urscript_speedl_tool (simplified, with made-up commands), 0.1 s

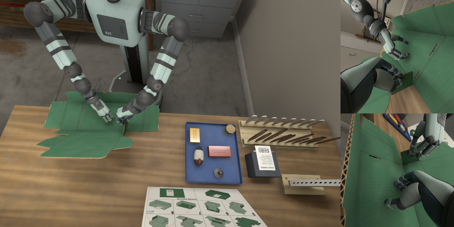R -267 853 367, 0 100 0, 67 0 -74, 41, tips 13 11 105, 18 64 105, 3 65 105, -10 66 102. L -162 797 313, -5 95 -30, 100 4 -4, 0, tips 8 -31 103, 17 -40 103, 3 -41 102, -10 -41 100. Base. Camera 1687, 7 91 41, 100 -7 0

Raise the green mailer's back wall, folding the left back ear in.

right: speedl(in_tool([0.000, 0.000, 0.000, 0.00, 0.00, 0.00]), a=5)
right: rq_move(128)
right: set_thumb([0.000, 0.000, 0.000])
right: set_index([-0.003, 0.015, 0.003])
right: set_middle([0.000, 0.000, 0.000])
right: set_ring([0.000, 0.000, 0.000])
left: speedl(in_tool([0.000, 0.000, 0.000, 0.00, 0.00, 0.00]), a=5)
left: rq_move(255)
left: set_thumb([0.000, 0.000, 0.000])
left: set_index([0.000, 0.000, 0.000])
left: set_middle([0.000, 0.000, 0.000])
left: set_ring([0.000, 0.000, 0.000])
set_base([0.000, 0.000, 0.00])
